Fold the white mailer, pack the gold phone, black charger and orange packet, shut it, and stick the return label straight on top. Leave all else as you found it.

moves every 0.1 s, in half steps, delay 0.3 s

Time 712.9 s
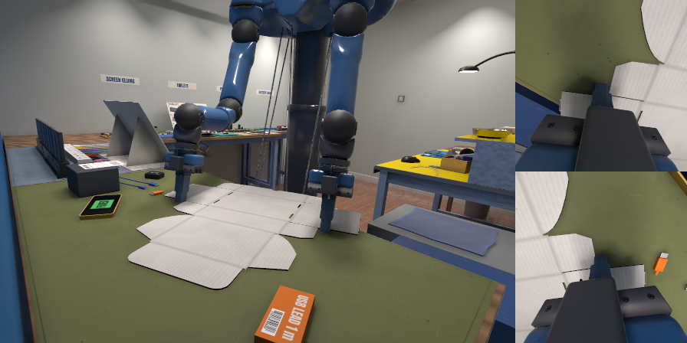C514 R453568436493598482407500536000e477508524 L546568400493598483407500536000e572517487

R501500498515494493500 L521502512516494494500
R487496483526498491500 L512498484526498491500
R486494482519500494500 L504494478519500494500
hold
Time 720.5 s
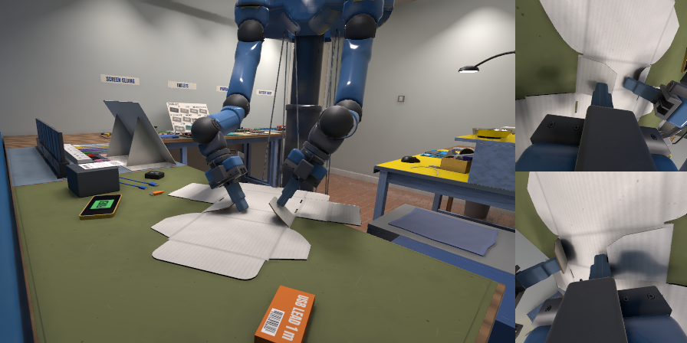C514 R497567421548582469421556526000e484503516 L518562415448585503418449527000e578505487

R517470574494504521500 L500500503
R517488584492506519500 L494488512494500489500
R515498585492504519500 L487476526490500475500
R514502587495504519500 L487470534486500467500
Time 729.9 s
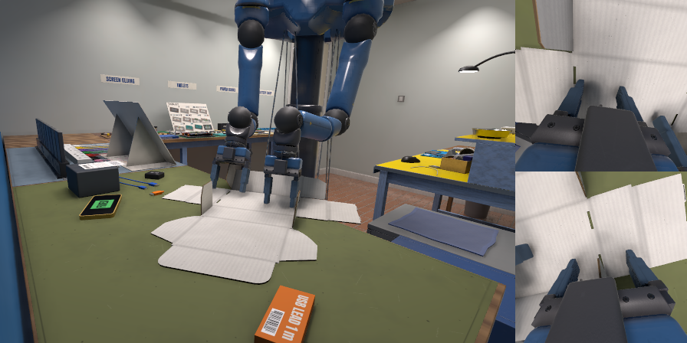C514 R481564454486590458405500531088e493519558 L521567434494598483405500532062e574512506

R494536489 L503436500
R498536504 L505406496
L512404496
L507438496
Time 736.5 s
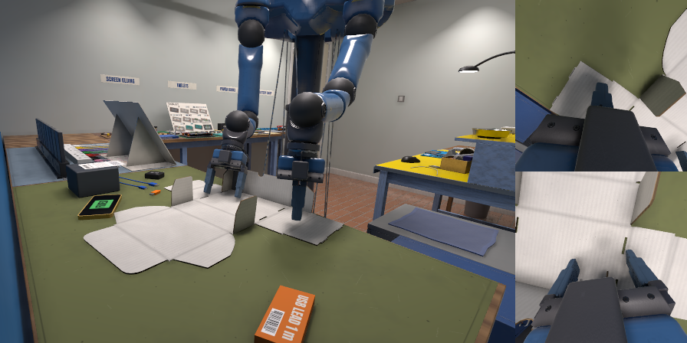C514 R479566447485589456405500531088e493518552 L524559393496598482403500523000e564488473

hold
L497502500
hold
hold
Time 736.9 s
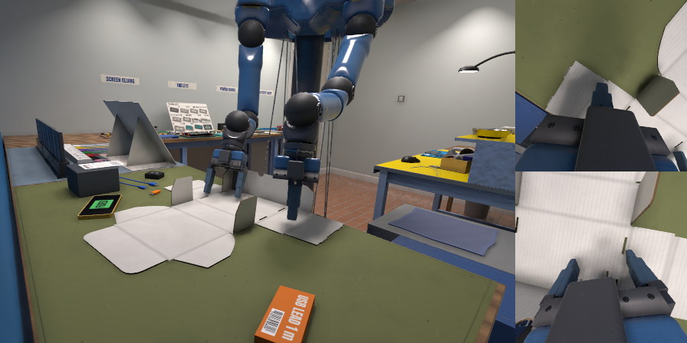C514 R479566447485589456405500531088e493518552 L524560393495598481403500523000e564489473

L499502498
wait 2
L500502500
R504526507 L504502502 B501501498
R509526508496498501500 L513502503500498500500 B503502494
R515526509496496501500 L521500506500496500500 B505503490
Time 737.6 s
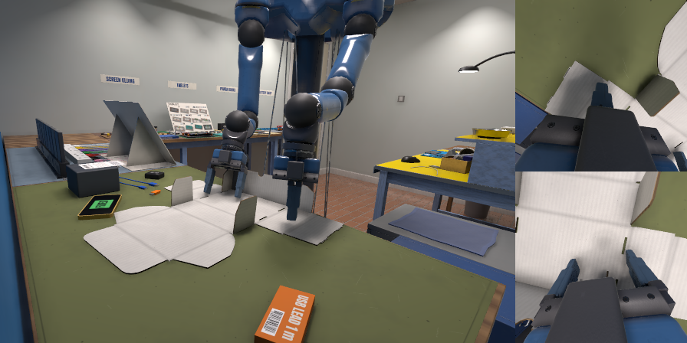C514 R479566447485589456405500531088e493518552 L524560393495598481403500523000e564489473

R519526510496494501500 L529502507502494499500 B506504487
R523526509496494501500 L535504510502492499500 B507505484
R528526511496492501500 L539502514500492500500 B509505482
R529526512496492501500 L543500515500492500500 B510506480
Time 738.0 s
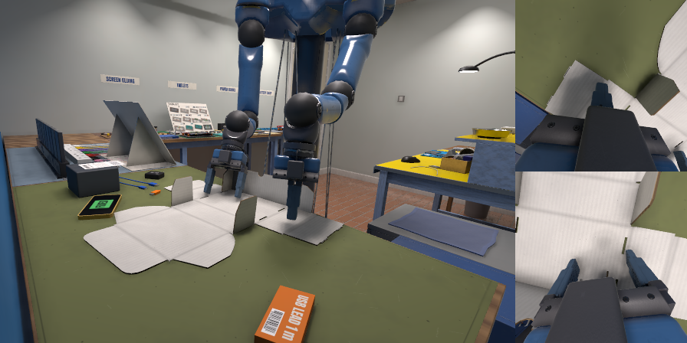C514 R479566447485589456405500531088e493519552 L524560393495598481403500523000e565493474

R529526511496492501500 L545502513500492500500 B510506479
R531526509496492501500 L543502514500492500500 B510506479
R530526510496492501500 L542502515501492499500 B510506480
R525526511494494500500 L538500513501492499500 B509506482
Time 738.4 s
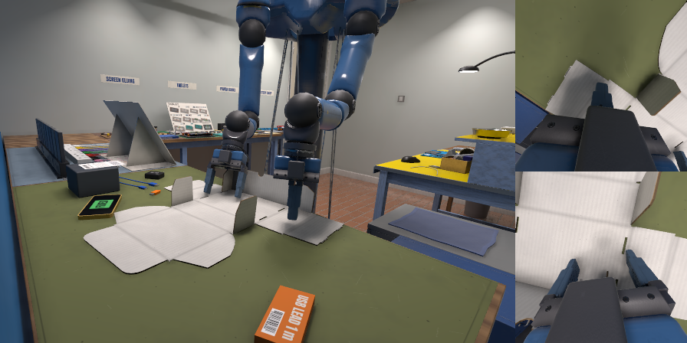C514 R480566447485589456405500531088e494519552 L525560393495598481403500523000e567500474

R524526509494494500500 L534502511500494500500 B507505484
R519526509496494502500 L527502509500494500500 B506504487
R514526508 L520500508 B505503490
R509526508 L510500504 B503501494
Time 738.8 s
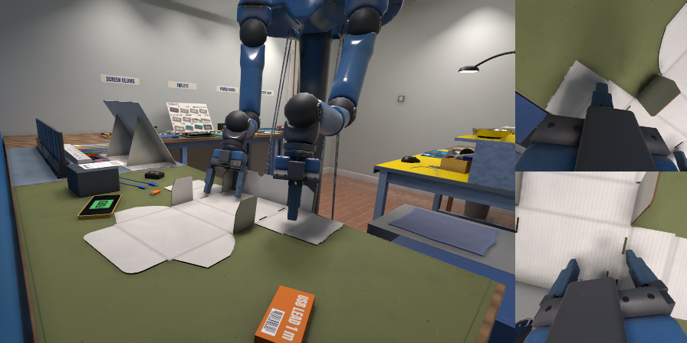C514 R480566447486588456405500531088e495519552 L525560393495598481403500523000e568505473

R503526508 L503502500
R501526508
hold
hold
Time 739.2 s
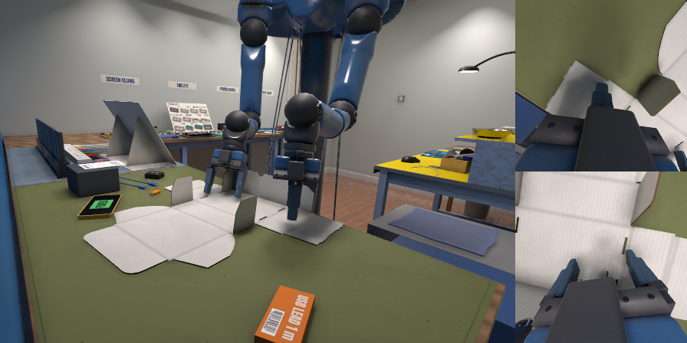C514 R480566447486588456405500531088e495519552 L524560393495598482403500524000e568506473

R499500499500500500500 L499502501500502500500
L496506510500514500500
L493510520501528499500
L492510525501534499500
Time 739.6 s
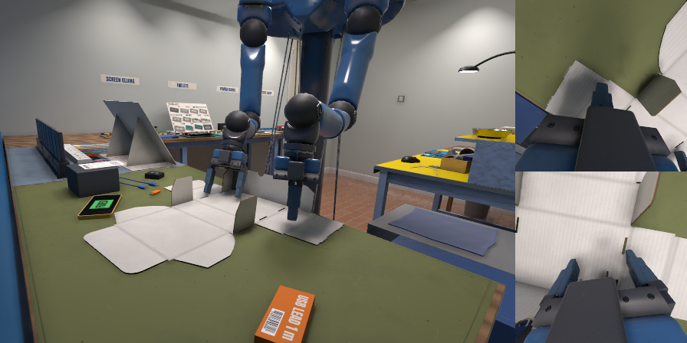C514 R479566447486589457405500531088e495519551 L524560394495598482403500526000e568506473

L492510525501536499500
L493514526501536499500
L493516523501532499500
L493520517500524500500
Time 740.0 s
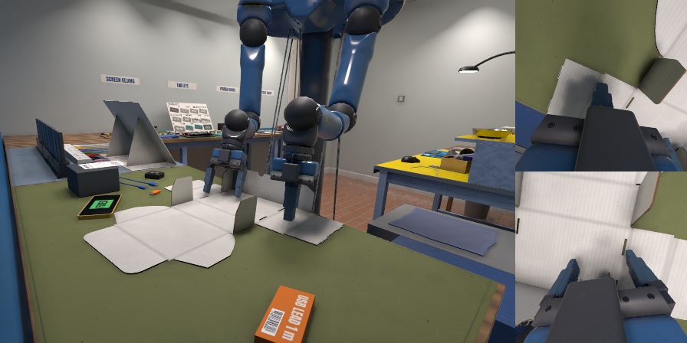C514 R479565446486589456405500531088e495519552 L523562398492598484411500546000e569508476

L495526512500516500500
L499526507
L500520503
R500496497493500502500 L501518501
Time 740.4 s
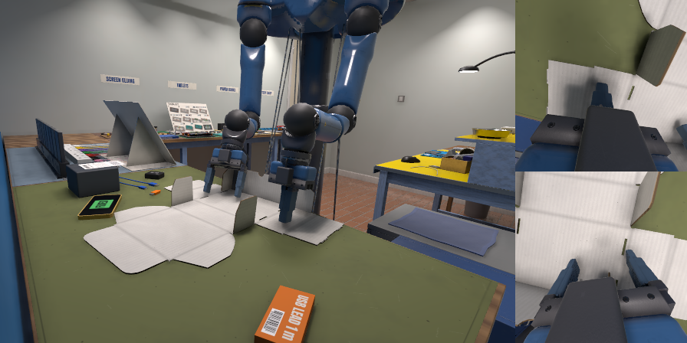C514 R479565446486589456405500531088e495519552 L521567402490598486422500563000e570509478

R495488493486502504500
R481490494489514504500
R472496499496526502500
R467500501500530500500
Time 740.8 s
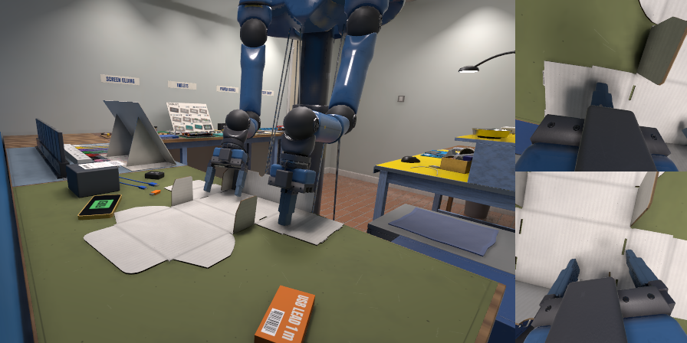C514 R479564446484586451405500531088e495519554 L521567402489598486422501563000e570509478

R466502502500532500500
R465502504500532500500
R469502505501530499500
R483508504507518495500
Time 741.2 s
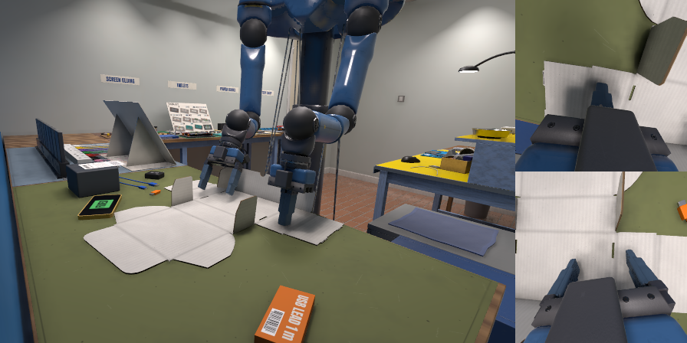C514 R472563447473585454414500551088e495519553 L521567402489598486422501563000e570509478

R497514503511506494500
R503518503508502494500
R501520501 L504514501501500501500
R501518501 L526494504502500504500
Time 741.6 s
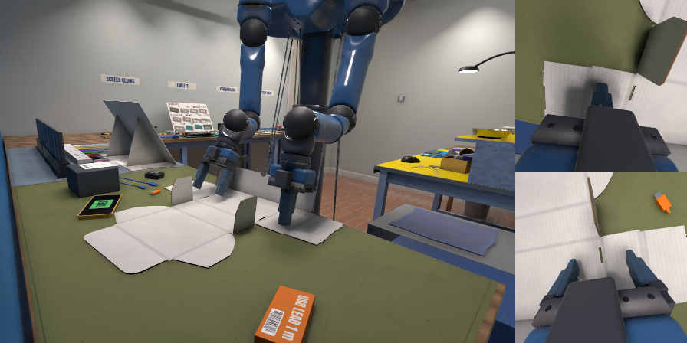C514 R468564448470587462422500563088e495519549 L521567402489598486422501563000e570509478

R503516503501498501500 L554472508502498507500
L573470514501498508500
L585486524499500507500
L582498537499500507500
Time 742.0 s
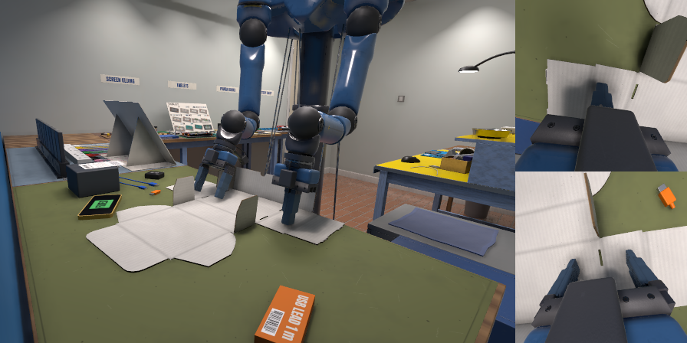C514 R468566448471589465422500563088e494518548 L529563403486598487422497563000e574512481

L574500549499500507500
L563502561500500506500
L551502572502500507500
L527504575500500506500
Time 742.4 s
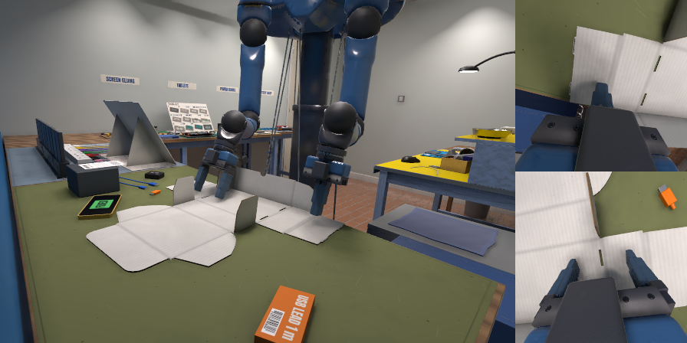C514 R469566448471589464422500563088e494518548 L544563411481597486423494563000e584517493

L500504575500498506500
L464504565
L441504549
L455502527
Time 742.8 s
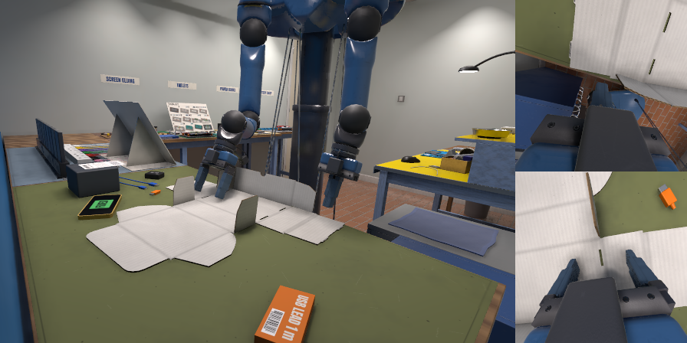C514 R469566448471589464422500563088e494518548 L551563427476596486423490563000e591520510

hold
hold
hold
hold
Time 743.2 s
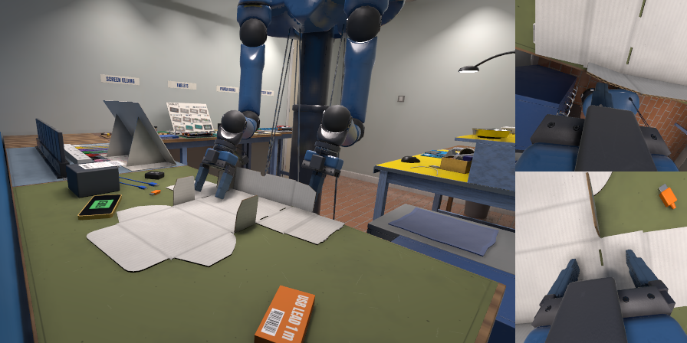C514 R469566448471589464422500563088e495518548 L542564434476596486422490562000e591520513

hold
hold
L501498499
hold
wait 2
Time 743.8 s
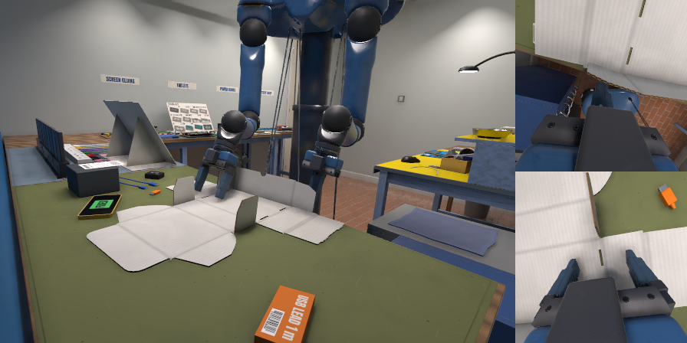C514 R469566448471589464422500563088e494518548 L543563434476596486422489562000e591520513

R501508501505500494500 L491494510
R501510501515502486500 L483486519499502501500
R500512500520502483500 L480482522
R501510501522500482500 L480482522499500501500
R503502505515500486500 L479484521
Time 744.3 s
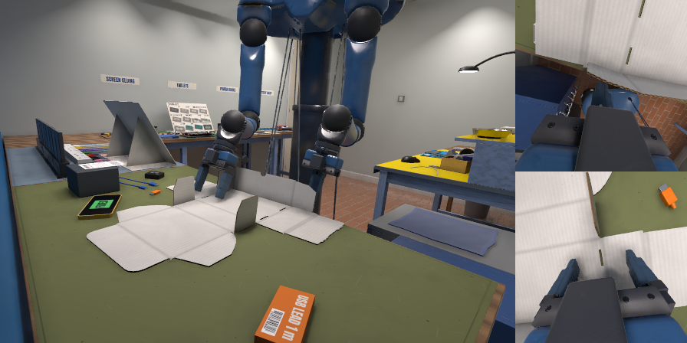C514 R469566448474591467422500563088e494518545 L542562435476596486423489562000e592520514

R506494508 L476488519499500501500
R506492511 L474488520
R505496512 L476488521499500501500
L485492514
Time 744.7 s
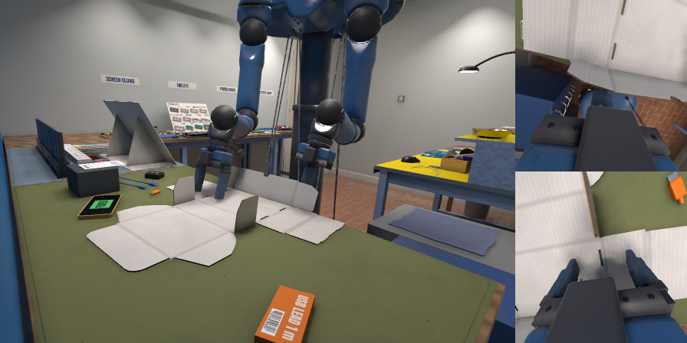C514 R469567449483597480423500564088e492516539 L537559440475596485423489563000e593520516

R500500503 L496496504499500501500
hold
hold
hold
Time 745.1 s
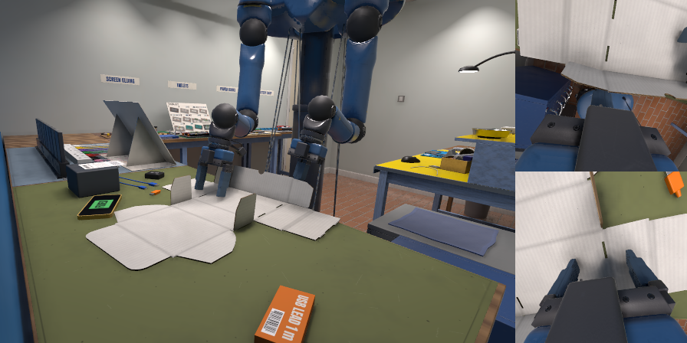C514 R470566451484596479423501564088e492517541 L533557444474595484423490563000e593520516

hold
R500500503
R502500504
hold
hold
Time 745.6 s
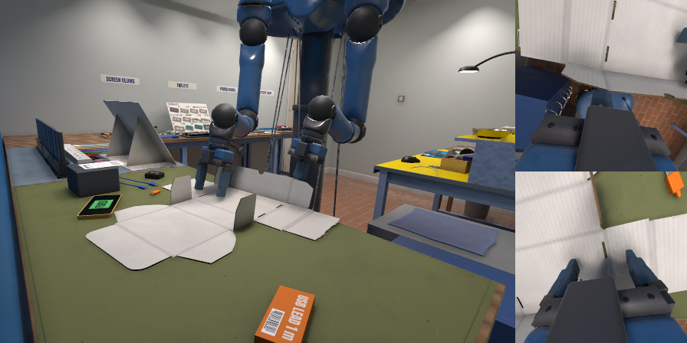C514 R470566450484596479423501564088e492517541 L533557443474595484423489563000e594520516

hold
R488500505501496501500
R478502510501492501500
R485508508
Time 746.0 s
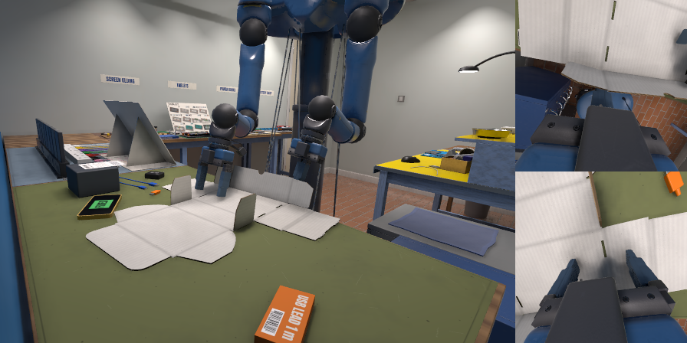C514 R470566451484596479423501564088e493517542 L533557443474595484423489563000e594520516

R495514503 L496500502
R499518501 L485500511500496500500
R500526500 L473500516500494500500
L472498505500496500500
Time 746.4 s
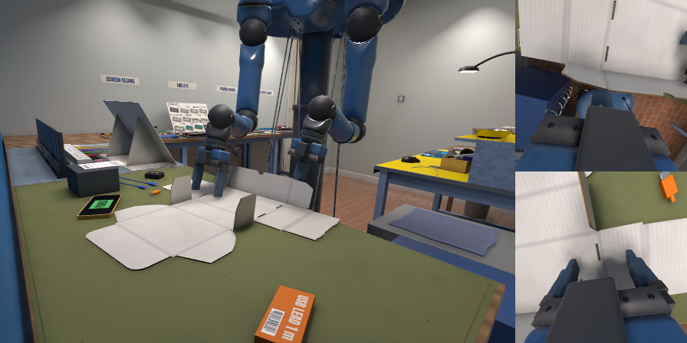C514 R467567452484596479421500561088e492517543 L533557444474595484423490563000e593520516

R499528501500500500500 L477498487
R499528501492500506500 L483498480
R499530501482500514500 L488500484
R500528503478500518500
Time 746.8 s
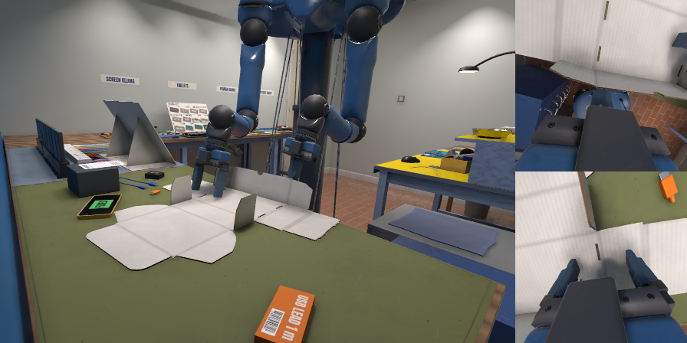C514 R467567452483596478421500561088e492517543 L528556445474595482421490560000e592520515

R500528503478500518500 L501504493
R499530501488500511500 L526516486501500499500
L552528477504500498500
L565536469505500497500
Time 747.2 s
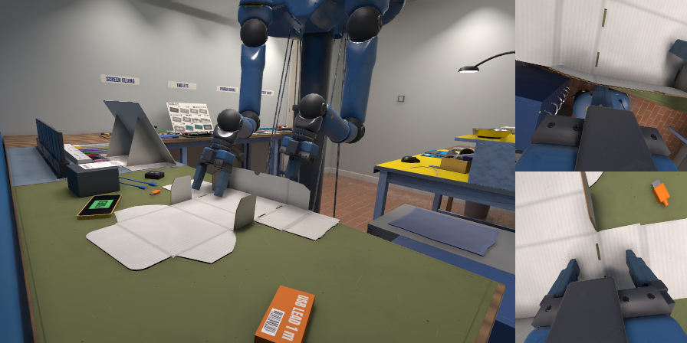C514 R467566452471588462421500561088e495519553 L527556444474595483421490561000e591520513

R499532501499500501500 L559534467504500496500
L534520477
hold
hold
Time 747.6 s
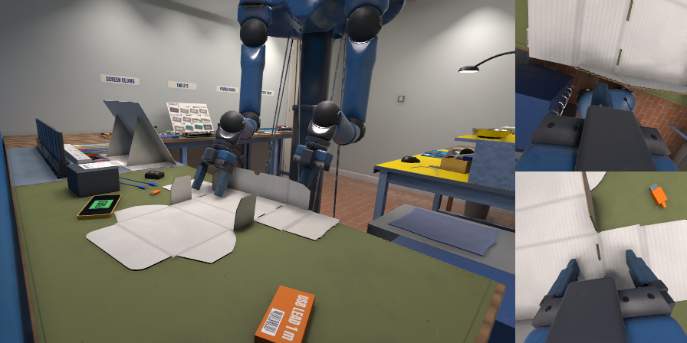C514 R467566452471588462420500561088e495519553 L540563438476596486421489560000e592520515

hold
hold
L498502496
L497504495
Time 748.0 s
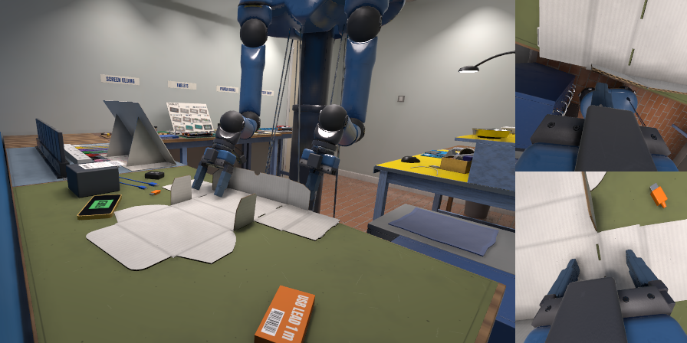C514 R467566452471588462420500561088e495519553 L541563437476596485421490560000e592520515

L495502493
hold
hold
hold
L496502489
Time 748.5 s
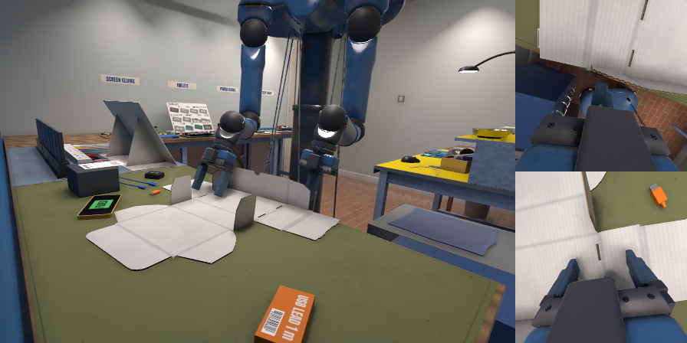C514 R467566452471588462420500561088e495519553 L541563437476596485421490560000e592520514

L493502481
L485504465504500498500
L476504452507500495500
L463502448507500493500
L458502457507500493500
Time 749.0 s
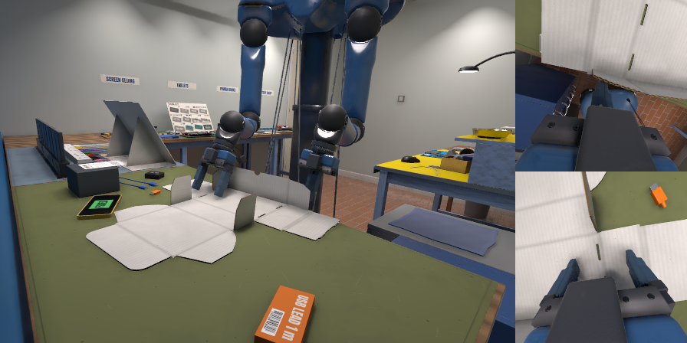C514 R467566452471588462420500561088e495519553 L540563433477596486421489560000e590520510

L470502474504500496500
L488502489
hold
hold
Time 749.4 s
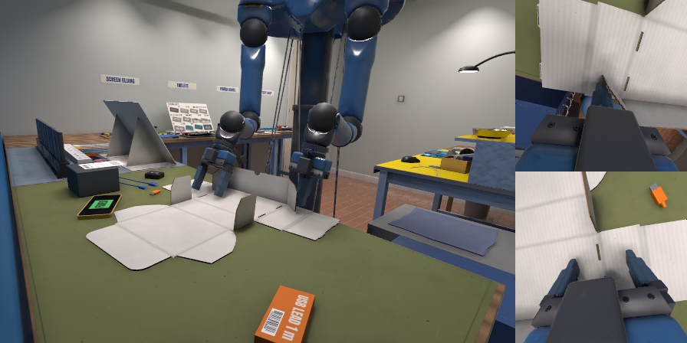C514 R467566452471588462420500561088e495519553 L533563425481598491421491560000e583518498

hold
hold
L499504499
hold
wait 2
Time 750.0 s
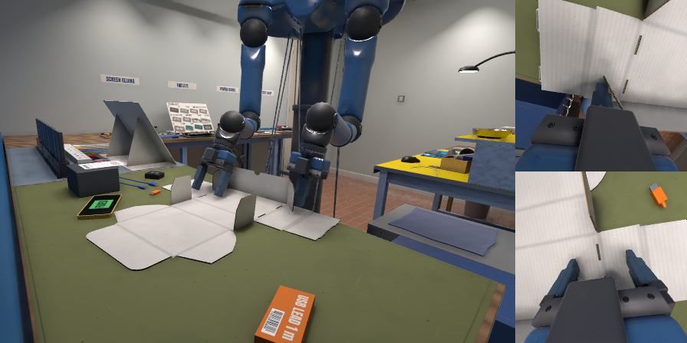C514 R467566452471588462420500561088e495519553 L533563425481598490420491560000e583518499

L467504495505502497500
L439504494508502494500
L432504501509500492500
L437506514509500492500
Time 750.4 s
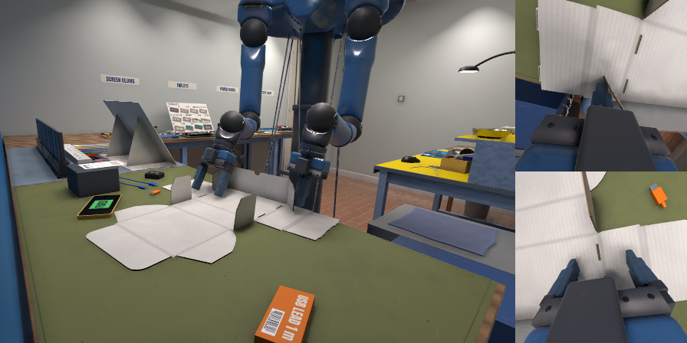C514 R467566452471588462420500561088e495519553 L528564425483598493421490560000e582517497

L449508524510502495500
L459508531513502498500
L470508537513502501500
L478508540513500501500
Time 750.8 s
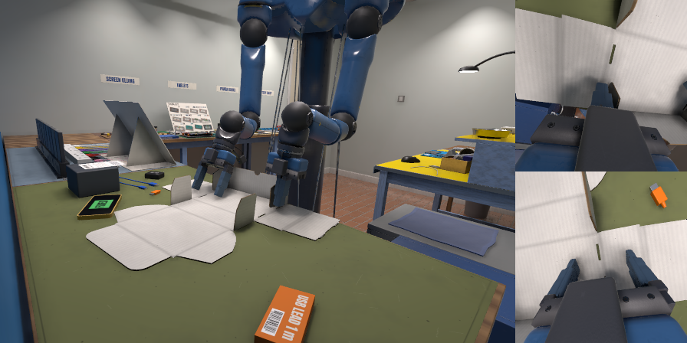C514 R467566452471588462420500561088e495519553 L518565428487599498421491560000e574515491

L487506539511500502500
L494504534509502502500
L500504524506502502500
L501504514
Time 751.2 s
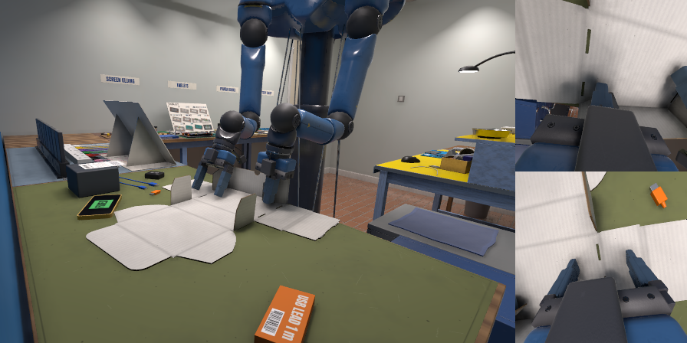C514 R467566452471588462420500561088e495519553 L513566438486599508421484559000e573515492

hold
L498502493
L499500465494498498500
L505498437487498497500
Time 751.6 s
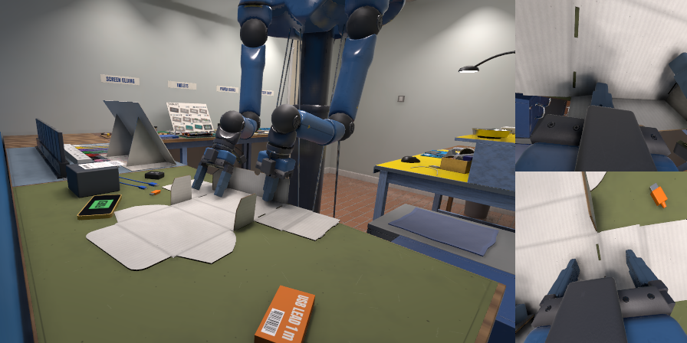C514 R467566452471588462420500561088e495519553 L513566441485598510422483560000e574516494

L520496432486498498500
L537494437486498498500
L544490438486500498500
L538490432490500499500
